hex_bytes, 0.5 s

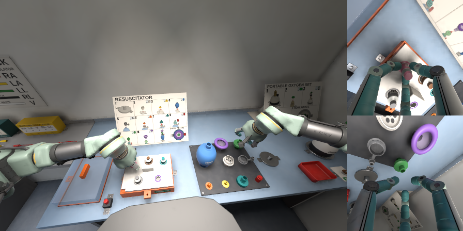R 358 471 412, 15 87 48, -19 -45 87, 31, tips 0 -24 147, 20 12 146, -20 12 147. L -195 547 310, 3 97 26, 15 -26 95, 21, tips 0 20 146, 16 -8 146, -16 -8 146. Base. Camera 616, 0 63 77, 100 0 0

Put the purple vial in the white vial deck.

800800800800800800C7C8008008008008008008008008008FF9006207218567BACC38008148028217EA8107DE7EA810800800800
